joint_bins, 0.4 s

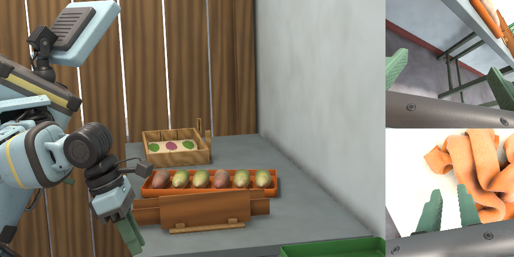R joints 125 122 -78 83 -87 84 -16, 205 -791 148, 33 -14 -93, -40 -92 -1, 22. L joints -39 0 34 143 -68 56 -59, 199 264 -6, 77 -58 -27, -36 -75 56, 110. Torso joints 340. Base. Camera -19 -1797 585, 32 92 -21, 94 -33 -5

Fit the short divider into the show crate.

128 128 128 128 128 128 128 51 128 128 128 128 128 128 128 255 128 155 185 135
